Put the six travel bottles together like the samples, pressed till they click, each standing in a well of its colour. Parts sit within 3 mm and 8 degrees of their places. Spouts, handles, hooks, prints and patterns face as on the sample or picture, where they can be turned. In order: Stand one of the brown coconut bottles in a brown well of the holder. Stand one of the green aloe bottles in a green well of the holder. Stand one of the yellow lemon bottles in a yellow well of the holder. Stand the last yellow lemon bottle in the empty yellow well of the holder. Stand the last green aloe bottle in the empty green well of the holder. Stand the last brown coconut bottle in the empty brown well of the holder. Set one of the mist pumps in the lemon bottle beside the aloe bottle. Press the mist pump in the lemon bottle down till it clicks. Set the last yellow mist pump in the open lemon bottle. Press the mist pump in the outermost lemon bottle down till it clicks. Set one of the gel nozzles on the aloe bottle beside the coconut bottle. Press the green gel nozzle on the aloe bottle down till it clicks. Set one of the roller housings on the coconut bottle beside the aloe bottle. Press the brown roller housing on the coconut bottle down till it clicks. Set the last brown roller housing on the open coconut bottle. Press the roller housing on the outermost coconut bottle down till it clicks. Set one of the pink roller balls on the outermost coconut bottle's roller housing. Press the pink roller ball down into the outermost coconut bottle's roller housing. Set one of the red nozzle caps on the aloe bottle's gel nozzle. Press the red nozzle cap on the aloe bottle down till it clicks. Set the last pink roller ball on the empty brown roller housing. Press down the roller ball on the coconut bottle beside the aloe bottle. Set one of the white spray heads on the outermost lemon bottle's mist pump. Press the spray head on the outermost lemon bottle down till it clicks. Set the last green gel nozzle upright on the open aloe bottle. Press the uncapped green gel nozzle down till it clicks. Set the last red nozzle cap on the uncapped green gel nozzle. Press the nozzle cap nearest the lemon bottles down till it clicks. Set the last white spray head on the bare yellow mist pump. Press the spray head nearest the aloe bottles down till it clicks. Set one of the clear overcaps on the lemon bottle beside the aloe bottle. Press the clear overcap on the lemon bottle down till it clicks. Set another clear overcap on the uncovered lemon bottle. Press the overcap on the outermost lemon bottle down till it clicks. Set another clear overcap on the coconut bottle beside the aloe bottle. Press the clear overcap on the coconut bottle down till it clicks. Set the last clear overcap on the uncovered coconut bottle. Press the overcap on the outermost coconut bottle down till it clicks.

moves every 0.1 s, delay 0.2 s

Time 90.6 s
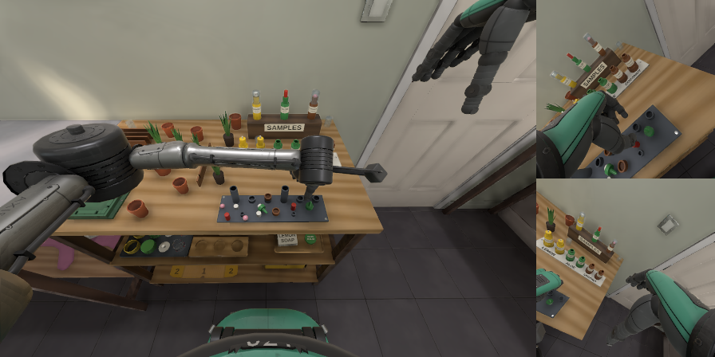C548 R567529325501600499499501600096t515488623i521606624m504606625r487607622l472604602e622531259 L528597325500600501486501401020t515477624i515429625m507456574r490460566l479461560e438547302 E500542

L502502498500499500500
hold
hold
L499505500499500500500
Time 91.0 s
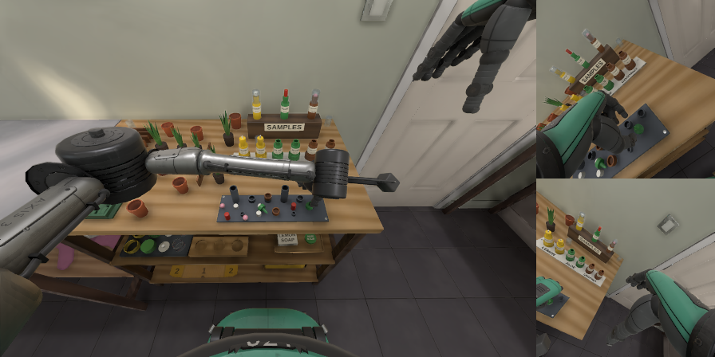C548 R567529325501600499499501600096t515488623i521606624m504606625r487607622l472604602e622531259 L529598324500600501488501401020t515477624i515429625m507456574r490460566l479461560e441548301 E500542

L499510500499500499500
L499515500
L500518500
L500517500
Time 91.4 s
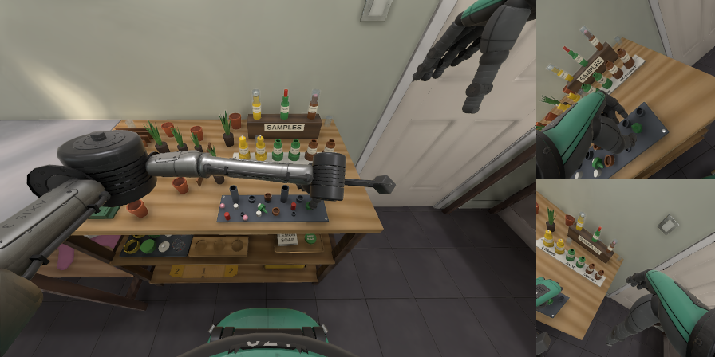C548 R567529325501600499499501600096t515488623i521606624m504606625r487607622l472604602e622531259 L529601324501600500488500401020t515477624i515429625m507456574r490460566l479461560e440550301 E500542

L501514499
L500510499
L500507500
hold
